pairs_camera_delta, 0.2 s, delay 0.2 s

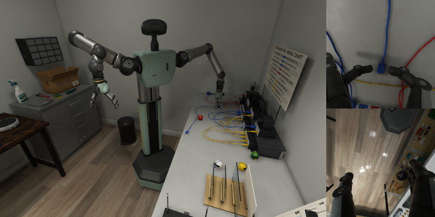R -359 -20 952, 2 88 47, 100 -5 6, 126, tips 0 -75 145, 23 74 147, 0 74 147, -23 74 147. L 564 -41 1623, 2 90 43, 19 -43 88, 32, tips 0 26 129, 23 -103 129, 0 -24 130, -23 -101 130. Base. Camera 764, -2 -89 -46

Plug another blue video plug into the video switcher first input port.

R: position x=+0 y=+0 z=+0 rotation rx=+0.0 ry=+0.0 rz=-0.1 index index_x=+0 index_y=+0 index_z=+0 middle middle_x=+0 middle_y=+0 middle_z=+0 ring ring_x=+0 ring_y=+0 ring_z=+0 | L: position x=+1 y=-1 z=-1 rotation rx=+0.0 ry=-0.1 rz=+0.1 grip=-1 thumb thumb_x=+0 thumb_y=+0 thumb_z=+0 index index_x=+0 index_y=+0 index_z=+0 middle middle_x=+0 middle_y=-1 middle_z=+0 ring ring_x=+0 ring_y=-1 ring_z=-1 | base forward=+0 left=+0 turn_left=+0.0
